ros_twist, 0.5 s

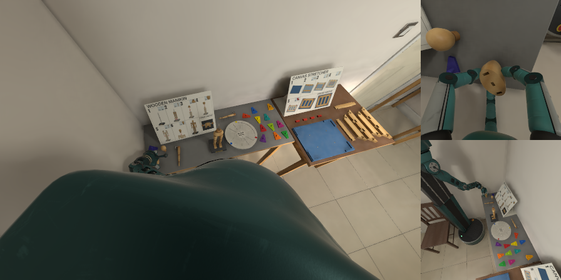R 200 471 830, 9 22 -97, -99 -12 -12, 40, tips 0 -26 152, 27 15 153, -25 14 152. Base. Head 23 64. Camera 88 25 1704, 41 18 -90, 39 -92 0

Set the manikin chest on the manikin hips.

twist: {linear: {x: 0.001, y: 0.001, z: 0.073}, angular: {x: 0.00, y: 0.00, z: 0.00}}
gripper: {position: 0.025}
thumb: {thumb_x: 0.000, thumb_y: 0.000, thumb_z: 0.000}
index: {index_x: -0.002, index_y: 0.000, index_z: -0.002}
middle: {middle_x: 0.000, middle_y: 0.000, middle_z: 0.000}
cmd_vel: {linear: {x: 0.000, y: 0.000}, angular: {z: 0.000}}
head: {pan: 0.00, tilt: 0.00}
